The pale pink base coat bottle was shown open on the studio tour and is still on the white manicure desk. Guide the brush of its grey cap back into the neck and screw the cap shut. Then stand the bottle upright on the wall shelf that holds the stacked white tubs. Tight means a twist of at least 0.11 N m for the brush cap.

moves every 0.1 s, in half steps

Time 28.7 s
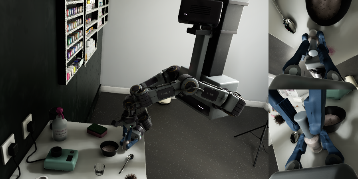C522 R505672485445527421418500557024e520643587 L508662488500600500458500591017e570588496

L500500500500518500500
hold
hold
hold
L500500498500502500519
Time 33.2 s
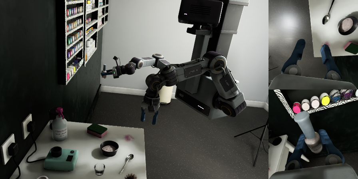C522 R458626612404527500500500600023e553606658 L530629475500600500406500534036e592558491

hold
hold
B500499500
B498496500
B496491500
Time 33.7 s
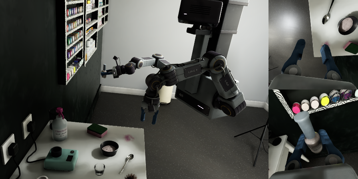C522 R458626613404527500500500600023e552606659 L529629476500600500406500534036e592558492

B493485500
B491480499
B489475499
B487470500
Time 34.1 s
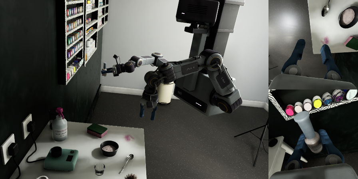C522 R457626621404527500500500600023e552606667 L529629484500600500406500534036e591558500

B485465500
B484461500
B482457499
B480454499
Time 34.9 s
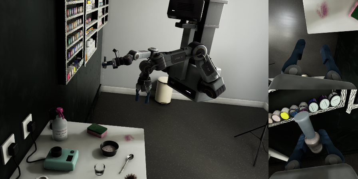C522 R452626667404527500500500600023e547606709 L523629530500600500406500534036e586558542

B473437499
B472435499
B471433499
B470432499
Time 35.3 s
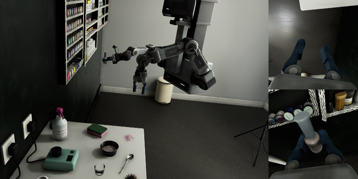C522 R449626697404527501501500600023e544606739 L519629560500600500406500534036e582558572

B470431499
B470430499
B470430499
B469430500
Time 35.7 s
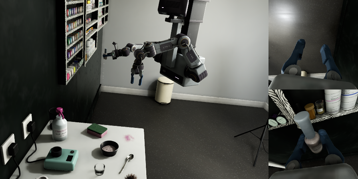C522 R446626730404527501501500600023e541606771 L516629592500600500406500534036e579558604

B469430500
B470430499
B471432499
L500500500 B472434499
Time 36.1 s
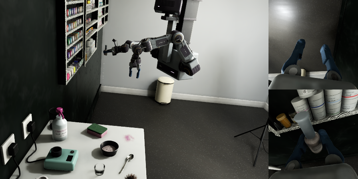C522 R442625762404527501501500600023e538606803 L512629624500600500406500535036e575558636

B472435499
B473437499
B474440499
B475444500
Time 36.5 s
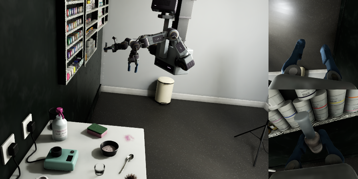C522 R439626790404527501501500600023e535606832 L509629652500600500406500535036e572558664

B477447500
B478450499
B480453499
B482457500
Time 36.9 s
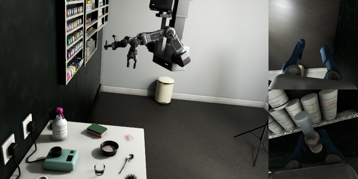C522 R437626813404527501501500600023e533606855 L507629675500600500406500535036e569558688

B484462500
B485467499
B487471499
B489476500
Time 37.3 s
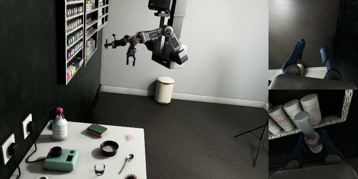C522 R436626828404527502502500600023e531606871 L505629690500600500406500535036e568558704

B492481500
B494486500
B496491500
hold
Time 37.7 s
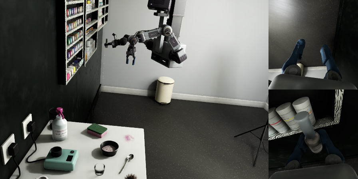C522 R435626834404527502502500600023e530606878 L504629696500600500406500535036e567558711

hold
hold
hold
hold
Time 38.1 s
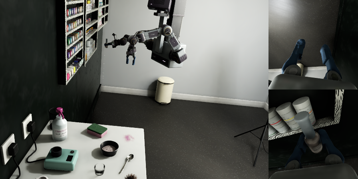C522 R435626834404527502502500600023e530606878 L504629695500600500406500535036e567558711

R493502505
R483502511
R465506521
R448508530500498500500
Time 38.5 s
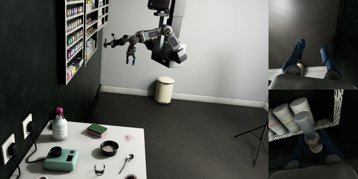C522 R432626836404527501502500600023e530606878 L504629695500600500406500535036e567558711

R435512540
R429512543
R427512539
R428512531
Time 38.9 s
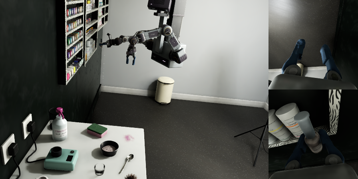C522 R419628843404527500501500600023e525607876 L504629696500600500406500535036e567558711

R432510520
R435508511500498502500
R436506503
R437506501
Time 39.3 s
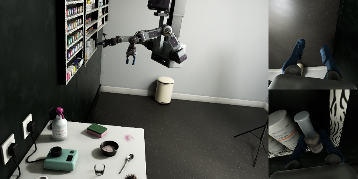C522 R408630845404527500500500600023e517609872 L504629696500600500406500535036e567558711

R445506500
R458510500
R474512500
R486514500
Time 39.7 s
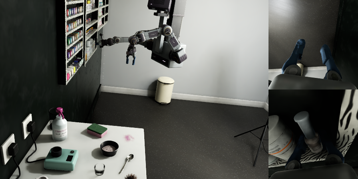C522 R401632845404526500500500600023e511611867 L504629695500600500406500535036e567558711

R496512499
R500510500
R500506500
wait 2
R500506500500500498514
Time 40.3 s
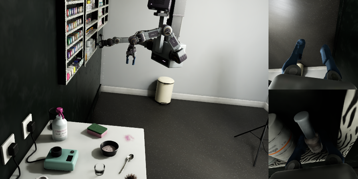C522 R401632845404526500500500600023e511611867 L504629696500600500406500535036e567558711

hold
hold
hold
hold
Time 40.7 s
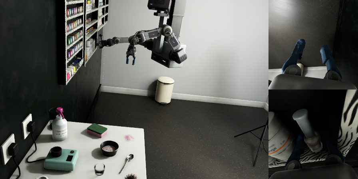C522 R401633845404527500500500600037e510611867 L504629695500600500406500535036e567558711

hold
R502500500
R510498501
R522496499
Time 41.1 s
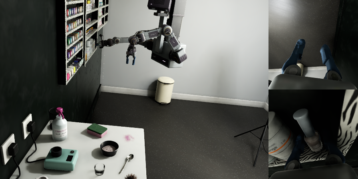C522 R401633845404527500500500600037e511611867 L504629695500600500406500535036e567558711

R542492500
R559488500
R575480501
R583472500
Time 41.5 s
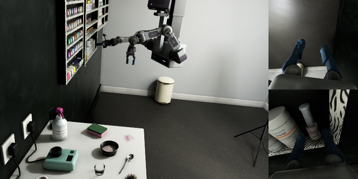C522 R412631845404527500500500600037e518609872 L504629695500600500406500535036e567558711

R585464500
R581462500500500500513e563480529
R565468501
R547478501
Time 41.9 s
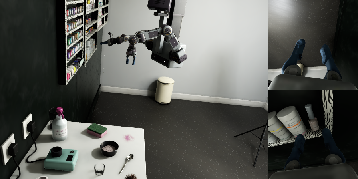C522 R425625845404527500500500600044e529606877 L504629696500600500406500535036e567558711

R524486501
hold
R502498500
hold
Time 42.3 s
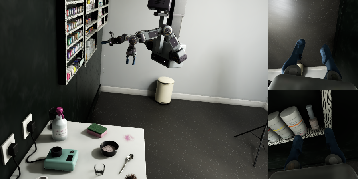C522 R427624845404527500500500600050e531606878 L504629695500600500406500535036e567558711

hold
hold
hold
hold
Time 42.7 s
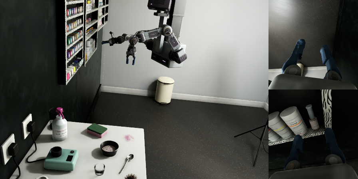C522 R427624845404527500500500600050e531606878 L504629695500600500406500535036e567558711

hold
hold
hold
hold
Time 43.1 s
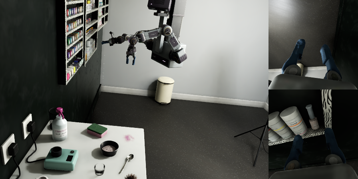C522 R427624845404527500500500600050e531606878 L504629695500600500406500535036e567558711

done
